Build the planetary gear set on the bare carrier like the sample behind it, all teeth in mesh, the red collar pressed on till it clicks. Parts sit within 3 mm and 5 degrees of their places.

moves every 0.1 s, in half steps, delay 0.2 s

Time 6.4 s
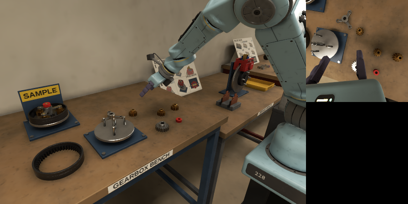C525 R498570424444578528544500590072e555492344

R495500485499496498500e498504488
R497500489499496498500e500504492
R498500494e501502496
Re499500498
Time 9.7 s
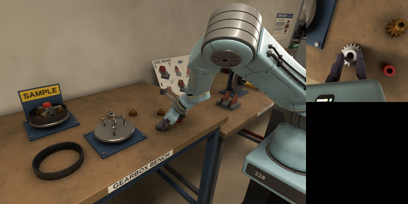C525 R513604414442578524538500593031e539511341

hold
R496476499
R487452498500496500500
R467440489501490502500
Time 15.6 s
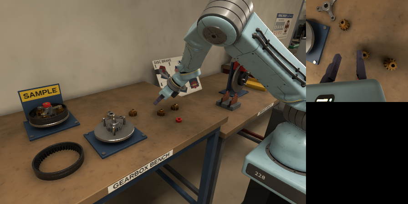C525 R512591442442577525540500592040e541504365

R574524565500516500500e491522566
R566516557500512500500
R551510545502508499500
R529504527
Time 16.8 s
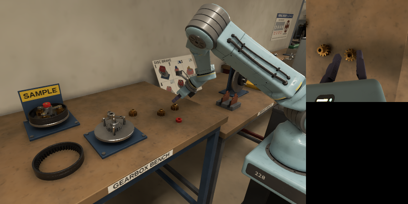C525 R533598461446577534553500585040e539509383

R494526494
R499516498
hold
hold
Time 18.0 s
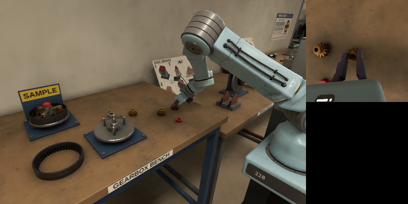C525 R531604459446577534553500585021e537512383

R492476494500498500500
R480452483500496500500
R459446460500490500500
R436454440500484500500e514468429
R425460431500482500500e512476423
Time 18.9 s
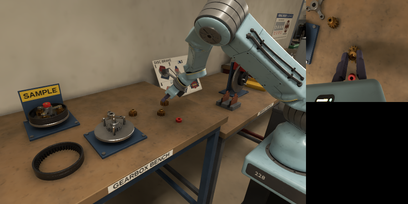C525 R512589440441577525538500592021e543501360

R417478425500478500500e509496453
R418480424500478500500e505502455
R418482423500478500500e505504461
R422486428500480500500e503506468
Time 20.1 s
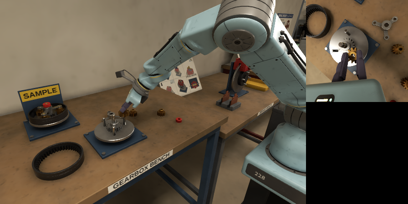C525 R473582403436577504505500600021e545503342

R500510500500496500500
R501512502
R501514502
R500520500
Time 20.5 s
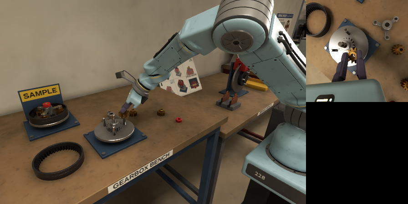C525 R473584403436577502504500600021e544504343

R500526500
R500524500
R502518499
R502518499
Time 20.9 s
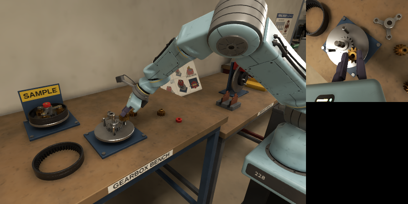C525 R472588403436577502503500600021e541507343

R500518500
R500516500
R500510500
hold
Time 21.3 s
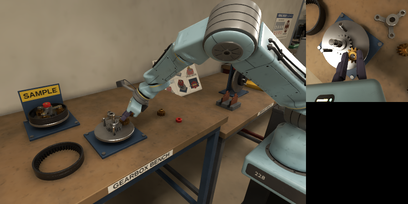C525 R472592403436577502504500600021e540509343

R502502499
hold
hold
R500504500500500500510
R500504500500500500507
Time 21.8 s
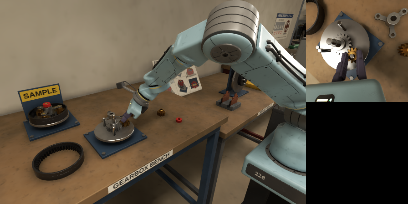C525 R473593403436577502504500600021e540509343

hold
R500498500
hold
hold
hold
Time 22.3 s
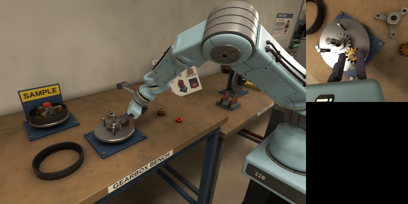C525 R473593403436577502504500600028e540510343

R501496502
R502488506
R507468510
R517456520499502498500
R543474544499506496500
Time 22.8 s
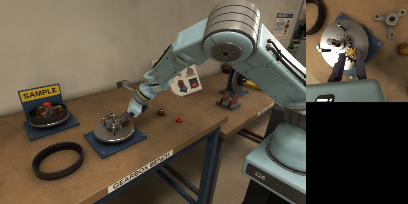C525 R473590404436577502504500600028e541507344

R565504568499512496512e497492532
R574520580499514496500e489504539
R577526581499516496500
R574528580499516496500
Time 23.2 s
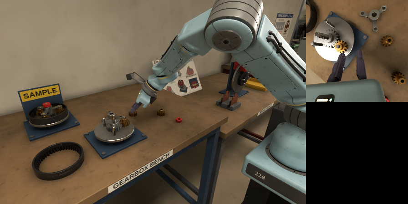C525 R485589418438578507511500599038e542504351

R575528582500516494500
R574526580500514494500
R574524578499514496500
R565516568499512496500e492514555
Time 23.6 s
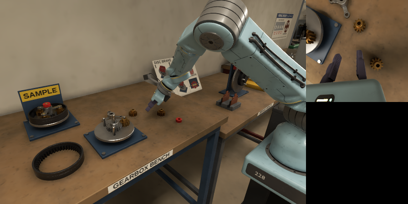C525 R502595436442581513523500597040e539506363

R554510555499508496500
R531504532
R510502512500502500500
hold
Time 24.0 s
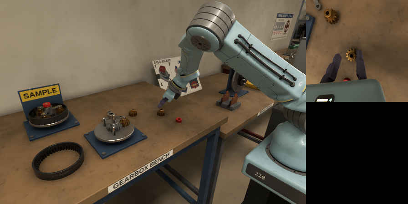C525 R513597448445582516529500596040e538508374

hold
R497506489
R491512476
R492520480502502499500
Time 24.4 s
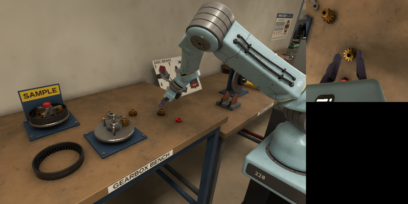C525 R513598447445582516529500596040e538508373

R497526490
R499524496500500500500
R499516498
R500508500
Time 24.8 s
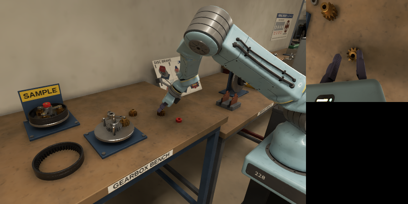C525 R512603444445582517530500595040e536511371

hold
hold
R500500500500500500460
hold
hold
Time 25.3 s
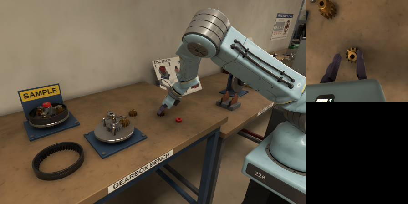C525 R512604444445582517530500596040e536512371

hold
hold
hold
hold
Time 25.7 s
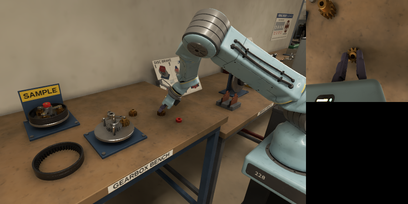C525 R512604444445582517530500596021e536512371

hold
R494476495
R483452486500498500500
R460444470500494500500
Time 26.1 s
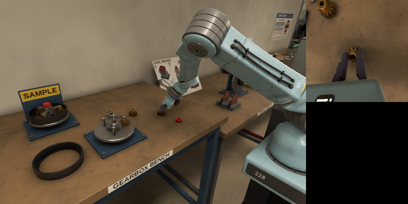C525 R511602443445582517529500596021e536510370

R436448455500492500500e515478447
R425454446500490500500
R422462442500490500500
R417466441500488500500
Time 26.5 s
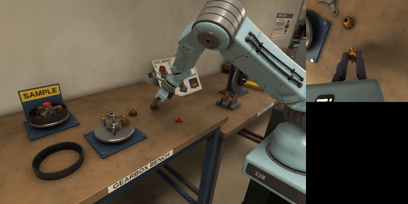C525 R499591434444582514524500597021e540505360

R417468440501488502500
R417470440501488502500e502506464
R419476441500488500500e497512470
R417480440500488500500e492516475
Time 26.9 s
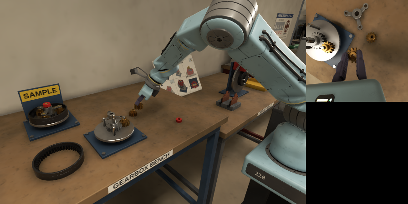C525 R481584421443582509515500599021e542504352

R417482440500488500500e489518478
R416488438500488500500e486524481
R422494444501490502500e485528486
R439508456499492502500
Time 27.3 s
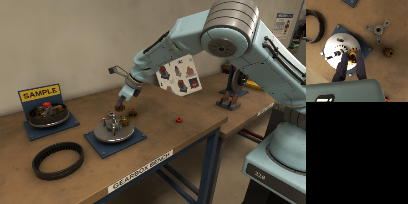C525 R463580407443582504506500600021e539508346

R462516470
R481512487500498500500
hold
hold
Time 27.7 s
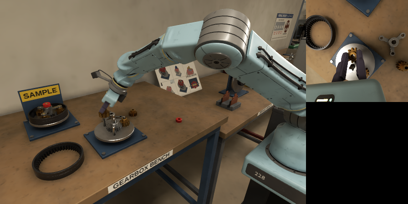C525 R453582400443582501503500600021e537514345

hold
R500504500
R498508501
R498512501
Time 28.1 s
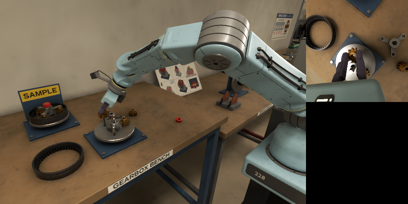C525 R453583400443582501502500600021e537514345

R500514500
R502520499
R502526501
R501524502
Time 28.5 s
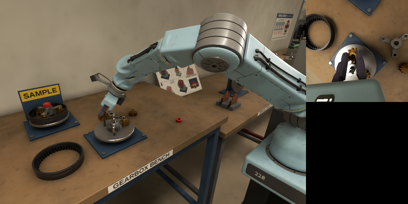C525 R453586400442582501502500600021e536515345

R501518502
R501518502
R501520502
R501516502
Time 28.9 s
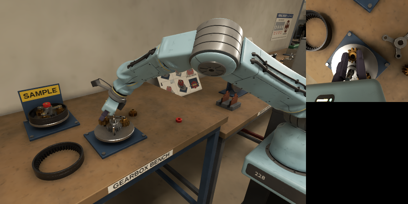C525 R453591400443582501502500600021e534518345

R501510502
hold
hold
R501502502500500500510
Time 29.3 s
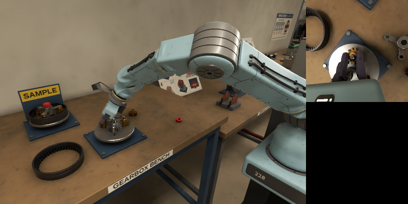C525 R453593400442582501502500600021e534519345

R501502502500500500507
hold
hold
R499500498
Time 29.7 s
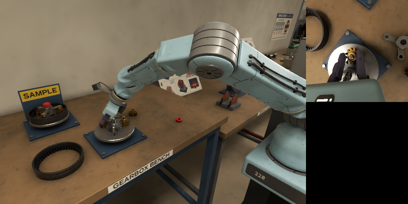C525 R453593401442582501503500600028e533519346

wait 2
R501496502
R501486504
R502466508
R509454516500504500500
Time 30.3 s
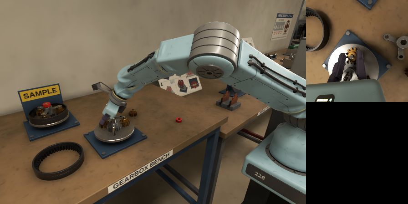C525 R453592401442582501502500600028e534518346

R528468544501510502500
R544492570502516506512e503488518
R551508585502522506500
R552516589502524506500
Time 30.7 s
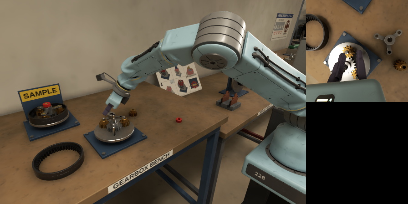C525 R459586410441580506509500600031e536514348

R552518589502526508500
R553520586502526508500
R553524584502524506500e487514533
R550528583502522506500e485520534
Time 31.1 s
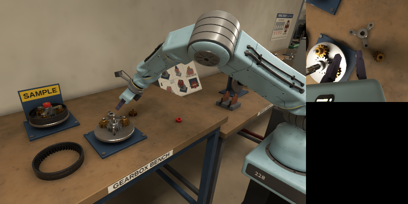C525 R470589429439577518528500596040e535514355

R542532569502518506500
R532530549501514504500
R516518526
R507506508
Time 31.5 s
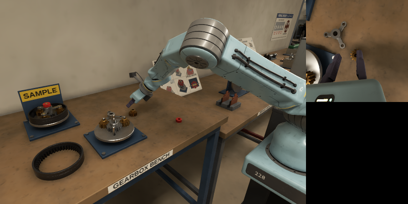C525 R479596444439575527541500591040e532518363

hold
hold
R495514489
R492528480
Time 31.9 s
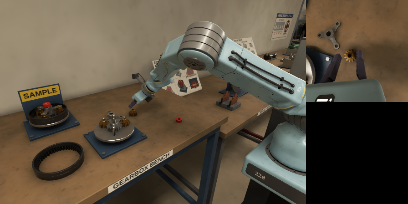C525 R480597445439575528542500591040e531519364

R492532481
R496526493
R499516498
hold
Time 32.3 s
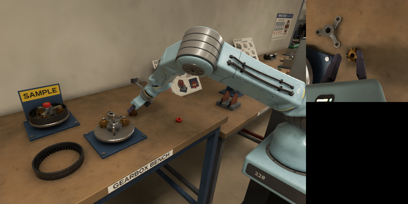C525 R478603442440575528542500591040e530522362

hold
R500500500500500500460
hold
hold
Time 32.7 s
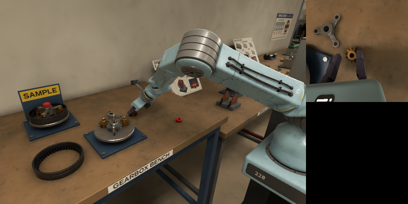C525 R478604442440575528542500591038e529523362

hold
hold
hold
hold
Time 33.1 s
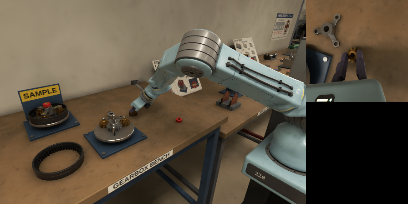C525 R478604442440575528542500591021e529523361

hold
R499476496
R497452489500502500500
R493436464500504500500
R488436441500506500500
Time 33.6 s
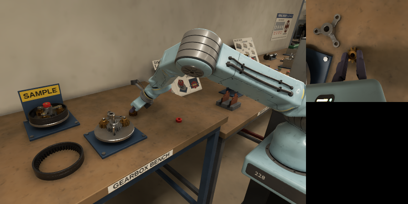C525 R478600442440575528542500591021e531519360

R486438427500508500500e533460429
R485444423500508500500
R482448420500508500500
R483452417500508500500
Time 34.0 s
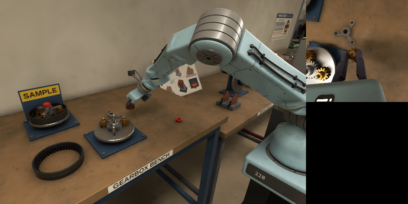C525 R476587428441575531546500589021e539510346

R482458413500508500500
R481464412500510500500
R481472412500510500500e529506424
R481482410500508500500
